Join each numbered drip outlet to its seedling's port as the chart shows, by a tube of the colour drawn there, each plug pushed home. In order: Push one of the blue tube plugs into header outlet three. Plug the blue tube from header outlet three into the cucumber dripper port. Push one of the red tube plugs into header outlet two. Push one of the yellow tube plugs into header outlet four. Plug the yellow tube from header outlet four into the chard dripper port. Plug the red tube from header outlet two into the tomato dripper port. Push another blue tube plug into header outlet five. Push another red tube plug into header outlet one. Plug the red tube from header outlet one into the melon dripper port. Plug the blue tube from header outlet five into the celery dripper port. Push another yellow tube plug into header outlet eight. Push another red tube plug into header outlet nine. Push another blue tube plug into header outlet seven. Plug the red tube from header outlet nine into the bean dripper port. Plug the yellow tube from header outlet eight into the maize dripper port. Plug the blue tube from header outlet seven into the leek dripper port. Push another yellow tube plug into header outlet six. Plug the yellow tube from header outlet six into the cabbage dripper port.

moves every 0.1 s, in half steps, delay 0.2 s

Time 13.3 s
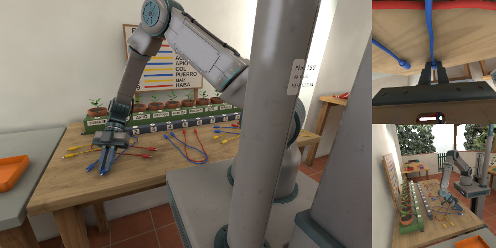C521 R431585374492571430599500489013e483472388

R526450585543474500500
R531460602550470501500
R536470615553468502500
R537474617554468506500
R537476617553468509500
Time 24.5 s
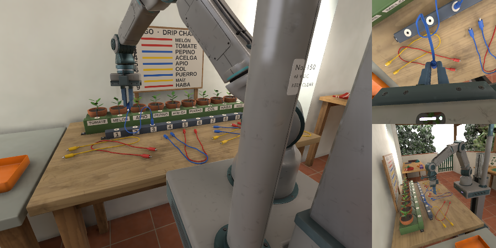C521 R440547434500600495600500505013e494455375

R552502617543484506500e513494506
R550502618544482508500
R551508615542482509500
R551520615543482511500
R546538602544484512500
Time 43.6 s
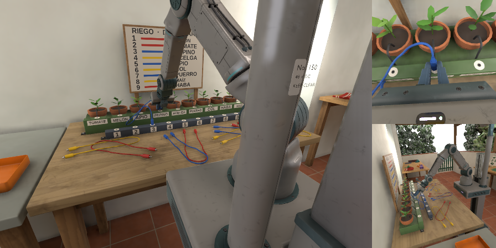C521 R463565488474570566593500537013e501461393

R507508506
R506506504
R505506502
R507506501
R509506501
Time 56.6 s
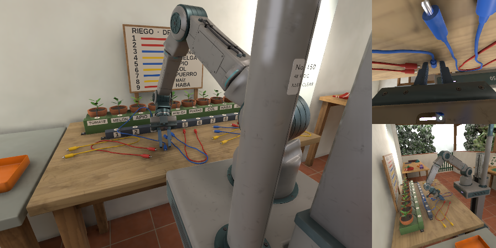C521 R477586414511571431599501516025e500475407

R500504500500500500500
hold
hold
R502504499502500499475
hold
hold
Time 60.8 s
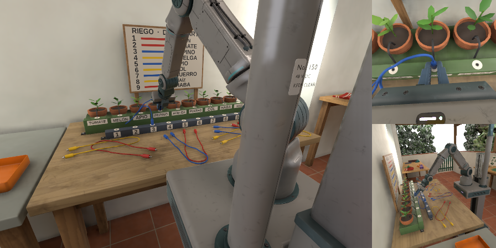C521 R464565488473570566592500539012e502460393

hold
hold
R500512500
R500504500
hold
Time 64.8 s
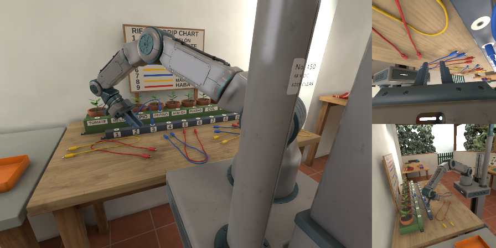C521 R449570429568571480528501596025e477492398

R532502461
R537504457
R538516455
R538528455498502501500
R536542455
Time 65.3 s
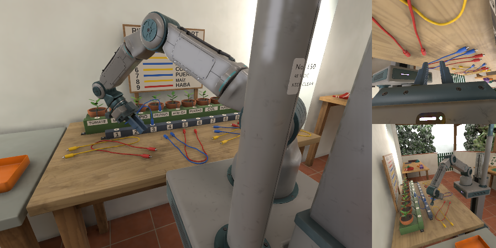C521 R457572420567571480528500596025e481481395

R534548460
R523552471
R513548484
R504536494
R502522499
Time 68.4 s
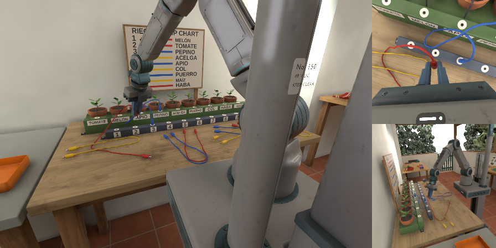C521 R441561448472591530573500568013e507451384

R492534507530514520500
R502520504520510511500e443526461
Re476512484
hold
hold
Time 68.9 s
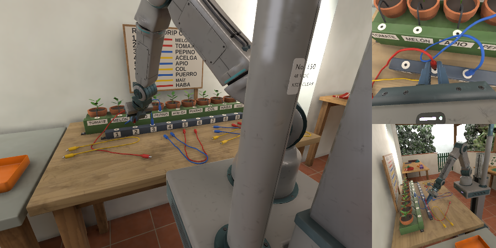C521 R437570453460571558582500557013e487459372

hold
hold
R502508499
R503516497
R501520497
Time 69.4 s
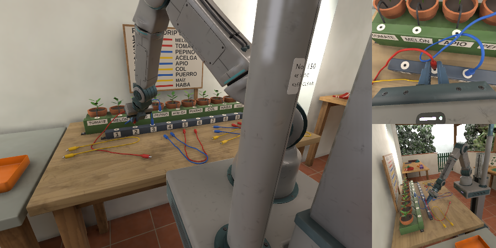C521 R437570453460571559583500556013e486459371

R499518498
R500510500
hold
hold
R500514500
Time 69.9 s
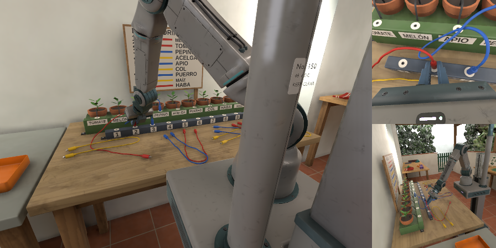C521 R437574453460570559583500556013e484461372

R500522500
R501526502
R499528503
R499522503
hold
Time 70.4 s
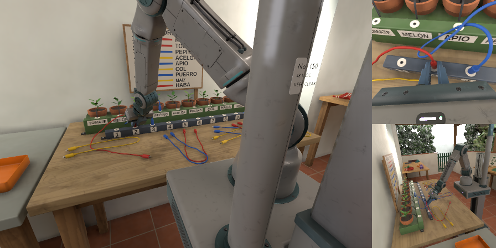C521 R437576453459569560583500556013e483463373

hold
hold
R500512500
R500504500
R500502500
hold
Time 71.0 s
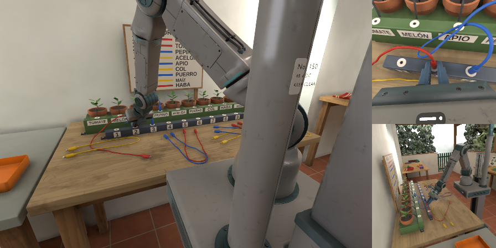C521 R437576453460569560583500556013e483463372

hold
R502502499499498498512
hold
hold
hold
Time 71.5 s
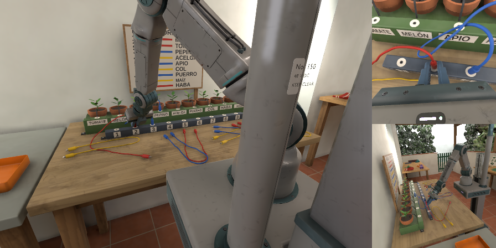C521 R438576453460571559582499557025e484462373

R500494496
R505482491501500502500
R507464480497504499500
R507444469491512495500
R499436460480524489500
R485438452470536484500
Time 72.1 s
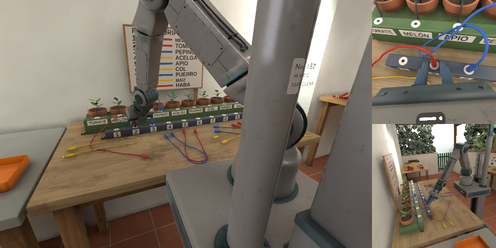C521 R438571450462572558583500555025e487457367

R470452452461544483500
R454472456457546485500
R449490465456546488500
R447500470456546492500
R447500470455546497500
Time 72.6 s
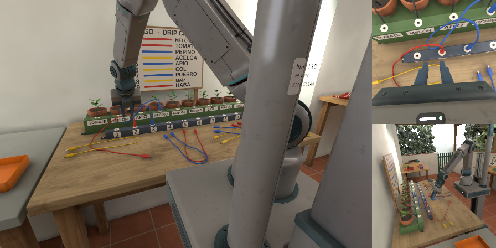C521 R432559438489590541597501524025e481459355

R449500471456546498500
R449500469456546503500
R447502470455546507500
R447502472455546512500
R447502472457546515500
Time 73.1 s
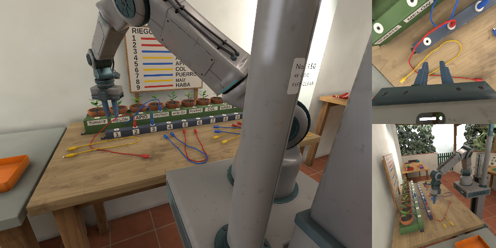C521 R418559430500600505598501482025e473471367

R447502472458546519500
R447502470460546523500
R447516472463548526500
R449532471464548530500
R455550475468548532500
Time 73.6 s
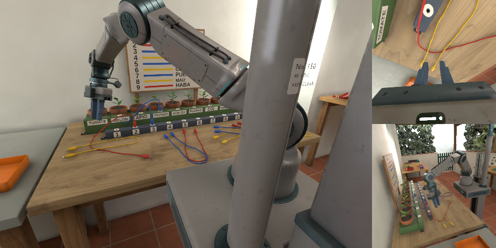C521 R405559423483595473585501448025e473477377

R465564482470546534500
R478562489476540531500
R492546497484532524500
R500526500492520516500
hold
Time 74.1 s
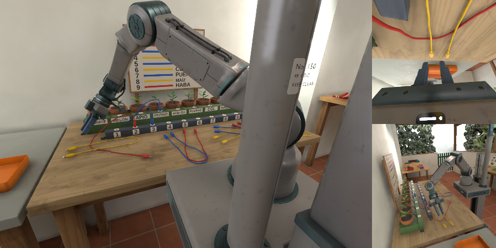C521 R395571417446576463558501418025e476478384

hold
hold
hold
R494508481500498500500
R488516460500496500500
R481524443500494500500
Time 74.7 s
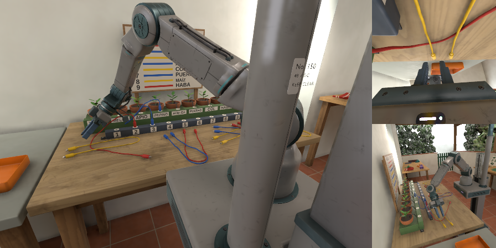C521 R395575417438570465550501413025e477478386

R482528440500494500500e479508476
R482530440500494500500
R484530444500494500500
R489528461500496500500
R496526480
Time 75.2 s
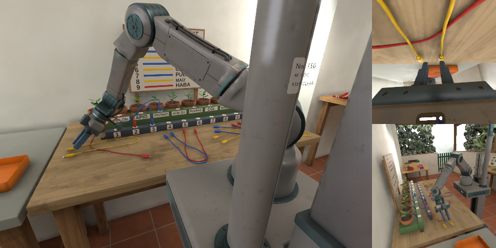C521 R391581404440570462554501416025e473480382

R499518492
R499512498
hold
hold
hold
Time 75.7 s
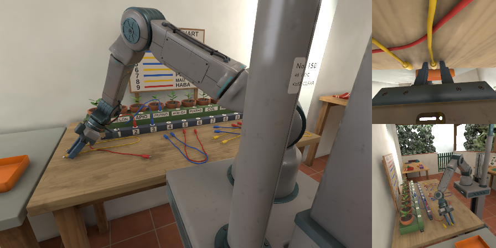C521 R389586398440570461556501417025e471482381

R500504500502500499475
hold
hold
hold
R499500503
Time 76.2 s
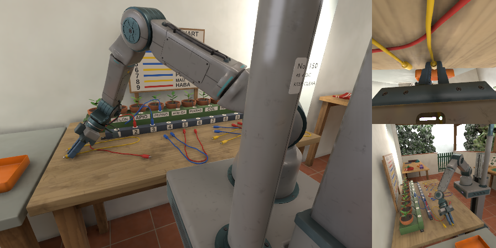C521 R389586398440570461556501417012e471482381

R500488504
R506468509501496497500
R523442521507488491500
R545424536514480481500
R567416553520472475500
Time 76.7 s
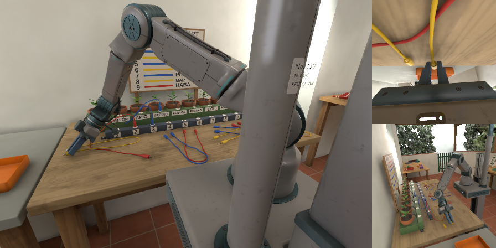C521 R391580400444573460559501419012e473478380

R583414566524468473500e521460478
R592414573527466472500
R595416574530466473500
R595430574531466475500
R595446576531466476500
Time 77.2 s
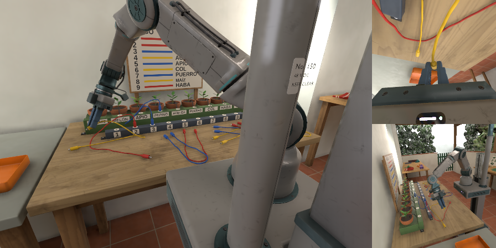C521 R409560414469589466577502436012e478469375

R594470576534466478500
R595488574535466479500
R595500574536466483500
R595500576537466485500e518478480
R595500576538466487500
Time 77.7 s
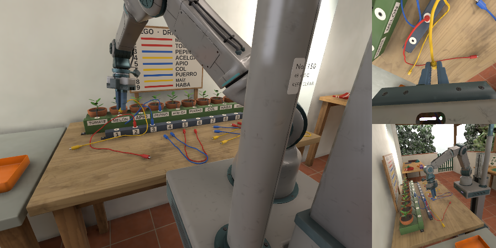C521 R435551435495600492594502465012e485461373

R595500574539466489500
R595500576540466492500
R595502574541466494500
R595510574540466497500
R589522570539466501500
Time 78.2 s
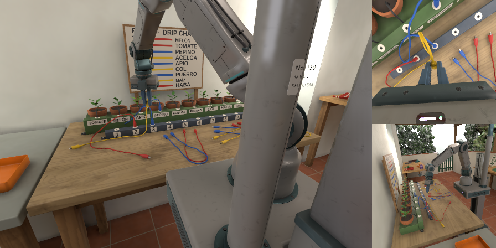C521 R457551453501597523600501492012e491455369

R574542561540466503500
R557560544541466505500
R531572524539466506500
R515568509536468509500
R502552499530474510500
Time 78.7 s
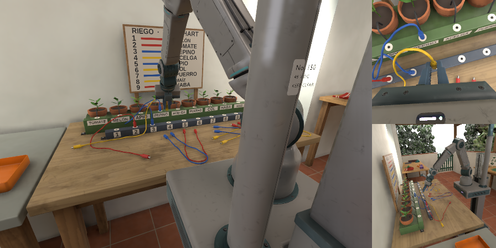C521 R476563469486582556597500525012e504451378

R498532496520482507500
R498516496510490504500
hold
hold
hold
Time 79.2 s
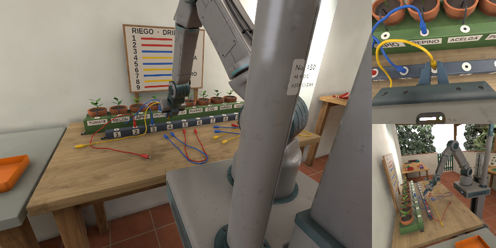C521 R477570469473571566592500538012e508453387

R500510500
R502518499500498500500
R502520499
R500516500
R499510498
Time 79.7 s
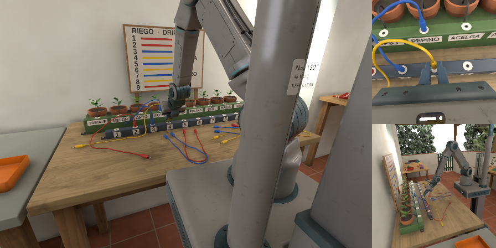C521 R477573469473571565592500539012e507454389

hold
hold
hold
R500512500
R498520501
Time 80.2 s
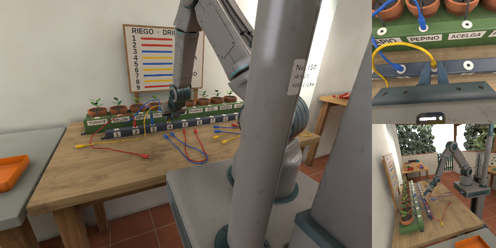C521 R477574469473570566592500539012e507455390

R498526501
R498528501
hold
R500520500
hold
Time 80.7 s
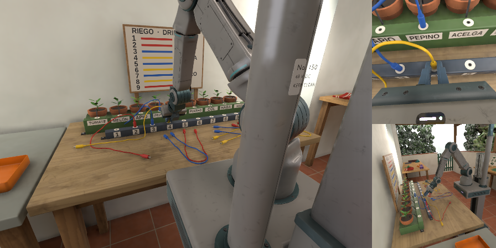C521 R477576469472569567592500539012e506457391

hold
R500510500
R500504500
R500502500
hold
hold
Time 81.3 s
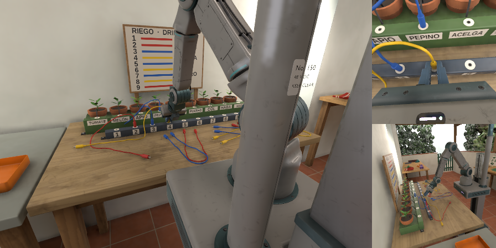C521 R477576469473570566592500539012e506457391

hold
R500502500499500498513
hold
R500500500
hold
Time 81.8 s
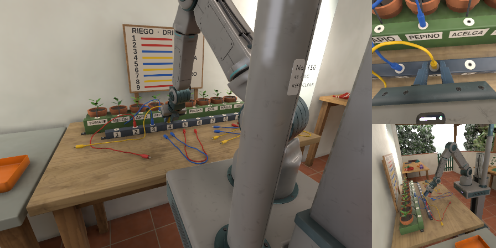C521 R477576469473571565592499539025e506457391

R501492497
R503480492501500502500
R501462482494500500500
R493442473483502494500
R477432464467506488500
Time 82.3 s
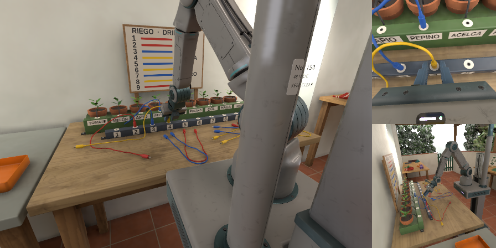C521 R477572467473572564592500539025e508453388

R456432455452510483500
R438438454442512480500
R426450455438518480500
R418466458438522480500
R410484463437526482500
